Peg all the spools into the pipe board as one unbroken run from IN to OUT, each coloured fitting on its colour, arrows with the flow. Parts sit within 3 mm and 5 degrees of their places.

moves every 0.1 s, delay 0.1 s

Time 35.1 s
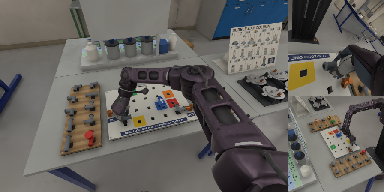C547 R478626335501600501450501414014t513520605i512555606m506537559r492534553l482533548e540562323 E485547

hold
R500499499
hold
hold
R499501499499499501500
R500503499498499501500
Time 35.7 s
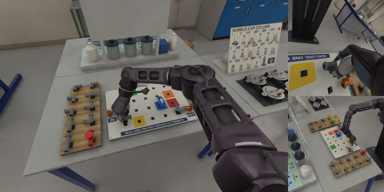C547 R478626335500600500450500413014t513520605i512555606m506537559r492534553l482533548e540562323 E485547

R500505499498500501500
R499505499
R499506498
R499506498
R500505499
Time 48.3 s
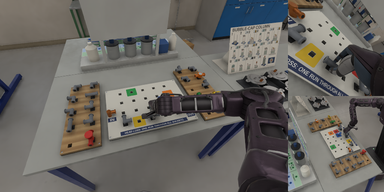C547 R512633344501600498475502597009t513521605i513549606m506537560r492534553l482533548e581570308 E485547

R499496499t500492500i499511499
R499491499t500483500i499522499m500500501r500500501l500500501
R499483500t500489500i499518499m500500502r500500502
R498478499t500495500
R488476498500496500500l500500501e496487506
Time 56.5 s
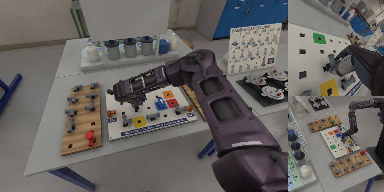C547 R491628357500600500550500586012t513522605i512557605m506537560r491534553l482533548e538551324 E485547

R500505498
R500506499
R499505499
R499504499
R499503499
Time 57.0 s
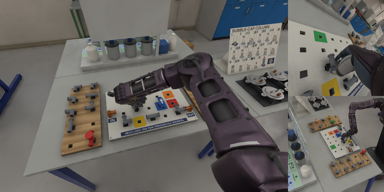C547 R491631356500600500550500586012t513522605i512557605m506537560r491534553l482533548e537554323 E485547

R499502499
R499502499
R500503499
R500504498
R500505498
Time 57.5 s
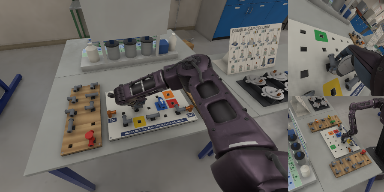C547 R491632356500600500550500586012t513522605i512557605m506537560r491534553l482533548e537555323 E485547

R499503499
hold
hold
hold
R499500499t499502500i500498500
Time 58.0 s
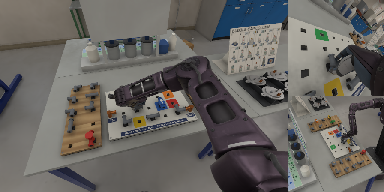C547 R491634356500600500550500586012t513522605i512557605m506537560r491534553l482533548e537556323 E485547

R499501499t501500500i500500501e497496500
Rt500498500i500502500
R500499499t500496500i500505500
R500495499t500489500i500511499m500500501r500500501l500500501
R500490499t500489500i500511500e497488501
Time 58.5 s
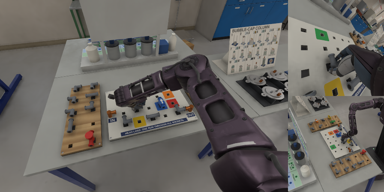C547 R491634356500600500550500586019t512518605i512562606m506537560r491534553l482533548e536555323 E485547

R499483499m500500502r500500502
R499476499l501500501e497471499
R499468498l501500501e495464498
R499463499m499500501e493457495
R499469498l500500501e494464494
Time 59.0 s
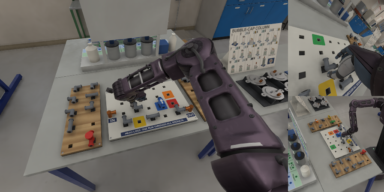C547 R491623356500600500550500586031t512509605i512569606m506537562r491534555l482533549e535544323 E485547

R500478499
R499488499500501500500
hold
hold
hold
B501501501
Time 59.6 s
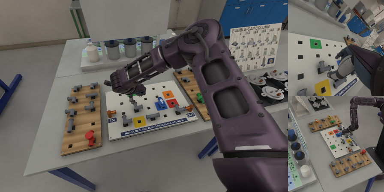C547 R491615356500600500551500586031t512509605i512569606m505537562r491534555l482533550e534534321 E485547

B506506509
B515517522
B524529537
B531539548
B534543554
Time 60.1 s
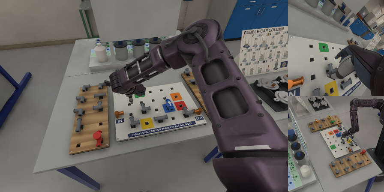C547 R490615356500600500551500586031t512509605i512569606m505537562r491534555l482533550e526534324 E485547

B534543554
B531538550
B525530539
B515518524
hold
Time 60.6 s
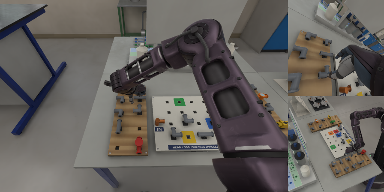C547 R492615356500600500551500586031t512509605i512569606m505537562r491534555l482533550e535533321 E485547

hold
hold
hold
hold
hold
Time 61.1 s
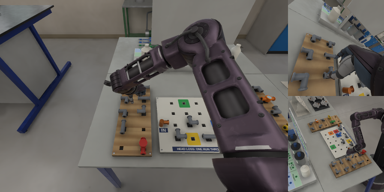C547 R491615356500600500551500586031t512509605i512569606m505537562r491534555l482533550e533534322 E485547

hold
hold
R495504505500503500500
R488510512500506500500
R480517520500509500500
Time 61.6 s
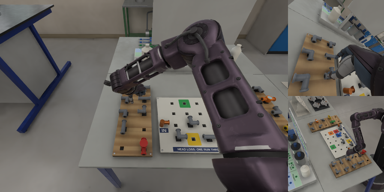C547 R490616357500600500552500585031t512509605i512569606m505537562r491534555l482533550e532534322 E485547

R476520526501510500500
R474518529501511500500
R476514527501510500500
R483512517501509500500
R491512508501507500500
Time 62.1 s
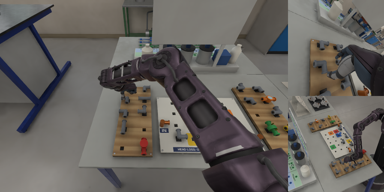C547 R479625371500600499567500574031t512509605i512569606m505537562r491534555l482533550e513553319 E485547

R497508502
hold
hold
hold
hold
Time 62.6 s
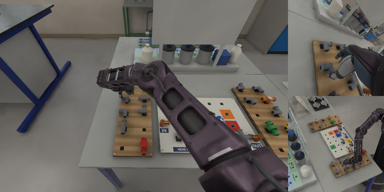C547 R477628372500600500571500571031t512509605i512569606m505537562r491534555l482533550e511556318 E485547

R500507499t500505500i500496500
R500513499e501515498
R500515499i500495500e501519498
R501511500t500504500i500495500
R500505499t500504500i500494500
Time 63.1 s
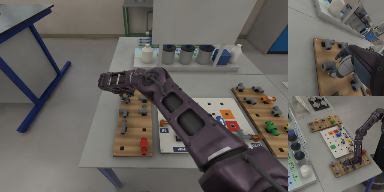C547 R477633372500600500571500571025t513514605i513565606m505537562r491534555l482533550e511561317 E485547

Rt500504500i500494500
Rt500504500i500494500
Rt500505500i500494500
Rt500505500i500494500
Rt500505500i500494500
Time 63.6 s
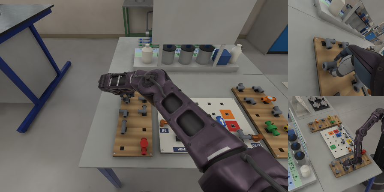C547 R477634372500600500571500571014t513520605i513557606m505537562r491534555l482533550e511562317 E485547

Rt500502499i500496499
Rt500503499i500496499m500500499r500500499l501500499
Rm500500498r500500498l501500498
Rt500504499m500500497
R500496499
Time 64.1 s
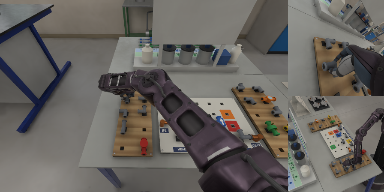C547 R477634372500600500571500571014t513520605i512555606m505537561r491534554l482533549e511562317 E485547

R500491499
R500483499
R500478499
R504472498500495500500
R511470496500489500500
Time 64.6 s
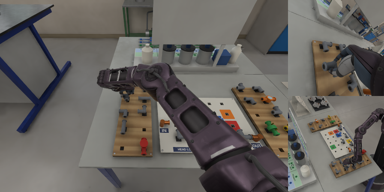C547 R478625372500600500569500572014t513520604i512555606m505537559r491534553l482533548e515556319 E485547

R526476493500484500500
R540485491500482500500e552462508
R548494489500481500500
R550497487499480500500
R549500486499480500500
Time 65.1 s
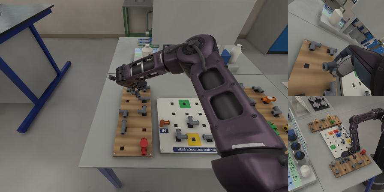C547 R495619369500600501547499589014t512520604i512555606m505537559r491534553l482533548e535542323 E485547

R549500487499480499500e568501490
R547500487499481500500e571510484
R548499487499481500500e570517478
R548499487500481500500e567515471
R549500488500481500500e563516465
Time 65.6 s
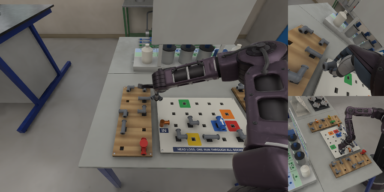C547 R520618363500600499513501599014t512520604i512555606m505537559r491534553l482533548e569542317 E485547

R549500488500481500500e558512460
R549500488500480500500e550510458
R549499488500480499500e543509457
R549499488500481499500e537507456
R549499488500481500500e532508457
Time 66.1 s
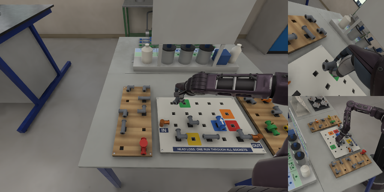C547 R548618357500600500476500597014t512520604i512555606m505537559r491534553l482533548e601549293 E485547

R548500488500480500500e526509458
R548501489500480500500
R547504489500480499500
R537512491500480499500
R526519493500480499500
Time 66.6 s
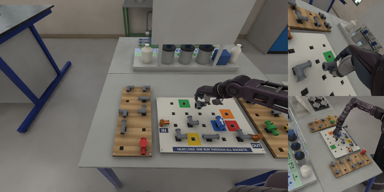C547 R570620352500600500447500585014t512520604i512555606m505537559r491534553l482533548e609552278 E485547

R513519497500483499500
R504515499500487499500
R499508499
R499502499500497500500
hold
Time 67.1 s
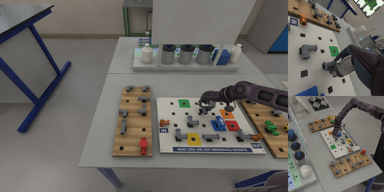C547 R575627351501600500430501572014t512520604i512555606m505537559r491534553l482533548e609554279 E485547

hold
hold
R499501499500501500500
R499503499501502500500
R500504499501502500500
R500505499
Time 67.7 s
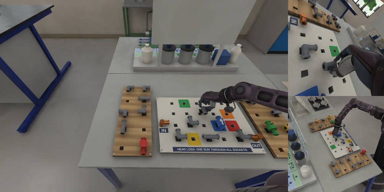C547 R575628351500600500431500572014t512520604i512555606m505537559r491534553l482533548e609554279 E485547

R500505500
R499505500
R499505500
R499505499
R499503499
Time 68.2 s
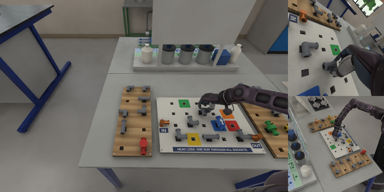C547 R575631351500600501431500572014t512520604i512555606m505537559r491534553l482533548e609554280 E485547

R499502499
R499502499
R499503499
R499504499
R499504499
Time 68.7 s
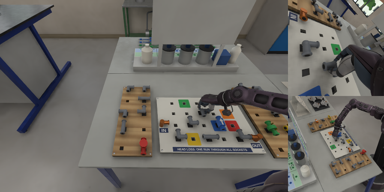C547 R576633351500600501431500572013t512520604i512555606m505537559r491534553l482533548e608555281 E485547

hold
R499500500
hold
hold
R499500499t500502500r500500499
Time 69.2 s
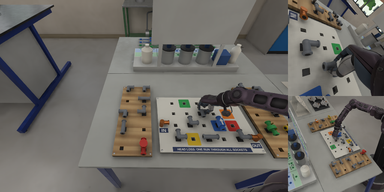C547 R576634351500600501431500573013t513520604i512555606m505537559r491534553l482533548e608555281 E485547

R499501499t500501500i500499500
Rt500499500i500501500r500500501
R499500499t500497500i500503500r500500501
R499496499t500495500i500505500
R499491499t500487500i500515499m500500501l500500501
R499483500t500491500i500512499m500500502r500500501
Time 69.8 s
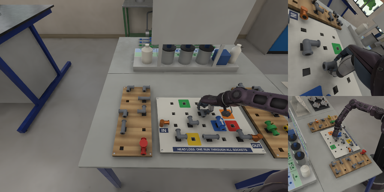C547 R576634351500600500431500573017t512518604i513558606m505537559r491534554l482533548e608555281 E485547

R497477500t500494500l500500501
R486476500i500502500m500500502r500500501l500500501
R472479499r500500501l500500501
R457488499
R447495500
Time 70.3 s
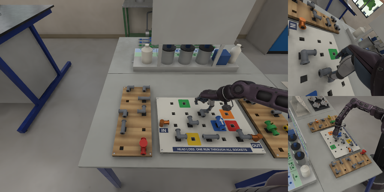C547 R570624351500600501431500573032t512509605i512570605m505537562r492534555l482533549e609553279 E485547

R441499500500499501500
R440499500
R440500499
R440500499e475497535
R440500500500500500500
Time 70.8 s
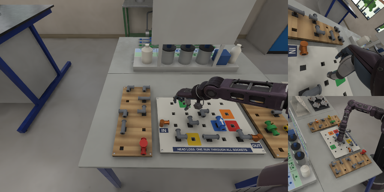C547 R542623351500600501430500572032t512509605i512570605m505537562r492534555l482533550e602552291 E485547

R441499500
R441500499
R443500499500499501500
R450504499
R459509499
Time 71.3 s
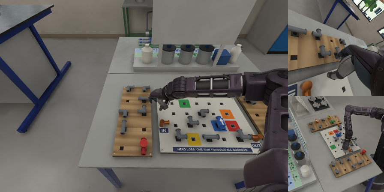C547 R512623351500600500430500571032t512509605i512570605m505537562r492534555l482533550e585554308 E485547

R474512499500500500500e478508513
R488512499e487505507
R496508500
hold
hold
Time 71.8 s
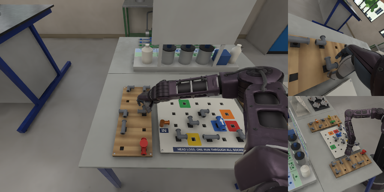C547 R501628351500600500430500571032t512509605i512570605m505537562r492534555l482533550e575557314 E485547

hold
hold
R500507499t500505500i500495500
R500513499
R500514499t500505500i500495500
R499510499t500504500i500495500
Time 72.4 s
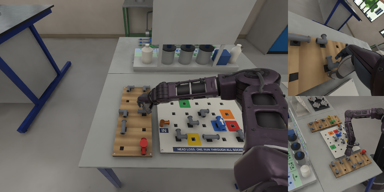C547 R501632351500600500429500571026t512512605i512566605m505537562r492534555l482533550e575560314 E485547

R499505499t500504500i500495500
Rt500504500i500495500
Rt500504500i500495500
Rt500504500i500494500
Rt500504500i500494500
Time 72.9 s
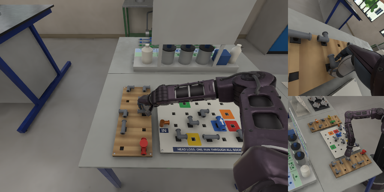C547 R501634351500600500430500571019t513517605i513560605m505537562r492534555l482533550e575561314 E485547

Rt500505500i500494500
Rt500505500i500494500
Rt500503499i500496499
Rm500500499r500500499l501500499
Rm500500498r500500498
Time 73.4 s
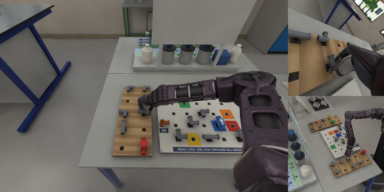C547 R501634351500600500430500571013t513520605i512555606m505537562r492534555l482533550e575561314 E485547

R499496499l500500498
R499491499
R499483499
R501477498
R506472498
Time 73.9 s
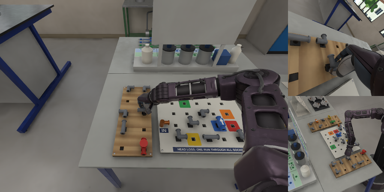C547 R500629351500600500430500571013t512520604i512555605m505537560r492534553l482533548e575559314 E485547

R513470496
R529476492
R543486489
R551494487
R553498487
